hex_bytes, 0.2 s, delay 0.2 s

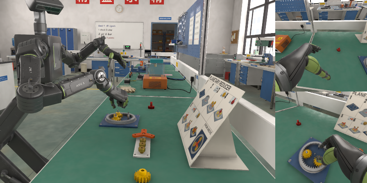R -87 308 1134, -6 88 47, 99 0 12, 20, tips 15 22 124, 15 71 125, 6 43 74, -10 40 66, -21 39 59. L -140 145 1599, 18 84 -52, -95 1 -32, 96, tips 15 12 123, 21 -106 124, 4 -106 125, -13 -107 122, -28 -104 102. Base. Camera 399, 0 20 98, 100 -2 0

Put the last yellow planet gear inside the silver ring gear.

63A8606CD73D82095FCA0800800800800800800800800800800800800800800800800800800800800800000800800800800800800800800800800800800800800800800800800
